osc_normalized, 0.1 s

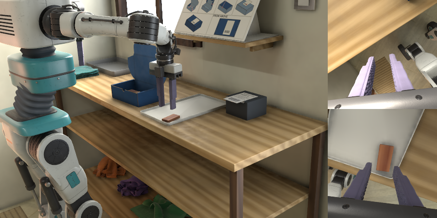R 373 -353 870, 0 1 -100, 12 -99 -1, 47. L 346 246 967, -3 0 -100, -50 -87 1, 32. Base. Camera -541 -1432 1350, 60 73 -33, 75 -65 -6

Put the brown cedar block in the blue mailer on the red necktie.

[0.021, -0.003, -0.064, -0.001, -0.001, -0.012, 0.26, 0.000, 0.000, 0.000, 0.000, 0.000, 0.000, 0.50, 0.000, 0.000, 0.000]
